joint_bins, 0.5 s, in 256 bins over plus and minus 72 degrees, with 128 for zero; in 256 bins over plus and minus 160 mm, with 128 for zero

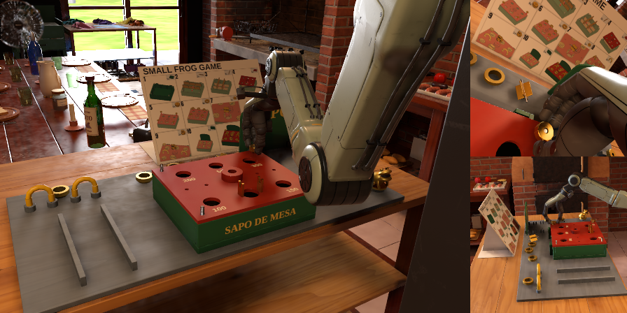R joints 7 18 95 3 -76 -6, 693 -47 114, 1 -1 -100, 100 -2 1, 30, tips 19 31 148, 31 80 150, 8 80 150, -13 49 79. Torso joints 830. Base. Camera -285 308 522, 88 -27 -39, -28 -96 3

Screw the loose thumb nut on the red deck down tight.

140 141 107 170 111 53 66 128 128 128 128 128 128 128 128 128 128 128 128 128 128 128 128
